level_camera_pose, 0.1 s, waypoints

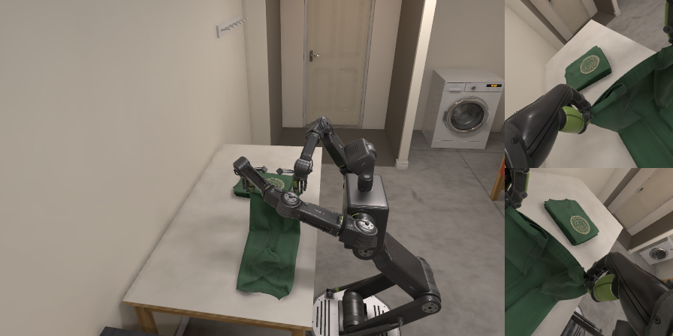R 162 954 1427, 0 100 -5, -1 5 100, 0, tips 15 49 120, 19 60 126, 4 57 124, -13 53 122, -28 55 110. L -59 955 1463, -1 100 -7, -22 -7 -97, 0, tips 15 -51 119, 18 -60 126, 4 -55 123, -12 -53 122, -27 -56 109. Base. Camera 1201, -3 49 87, 100 6 0
R541739607500600495499505600000t500500500i500500500m500500500r500500500l500500500 L485739616499600493478493403000t500500500i500500500m500500500r500500500l500500500 B500500500

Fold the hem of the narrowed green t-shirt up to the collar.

R541739607500600495498505600000t504521488i501479492m501492496l500501500 L485739616499600493477493403000t504481489i501521492m500505498l500499500 B497556500
